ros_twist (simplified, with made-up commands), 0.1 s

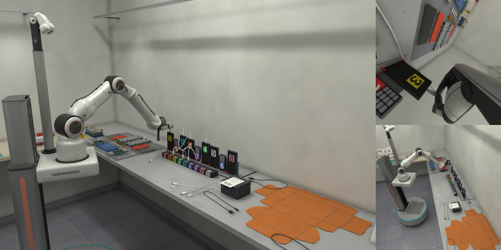R 764 504 974, 91 36 -20, -39 91 -17, 0, tips 24 56 155, 26 74 157, 9 64 90, -15 61 80, -32 59 73. Base. Camera 106 -1652 1538, 34 91 -24, 94 -35 -1

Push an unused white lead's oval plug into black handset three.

twist: {linear: {x: -0.022, y: -0.018, z: -0.002}, angular: {x: 0.34, y: -0.41, z: 0.12}}
gripper: {position: 0.000}
thumb: {thumb_x: 0.005, thumb_y: 0.010, thumb_z: -0.005}
index: {index_x: 0.005, index_y: -0.010, index_z: -0.010}
middle: {middle_x: 0.000, middle_y: 0.000, middle_z: 0.000}
ring: {ring_x: 0.000, ring_y: 0.000, ring_z: 0.000}
little: {little_x: 0.000, little_y: 0.000, little_z: 0.000}
cmd_vel: {linear: {x: 0.000, y: 0.000}, angular: {z: 0.00}}
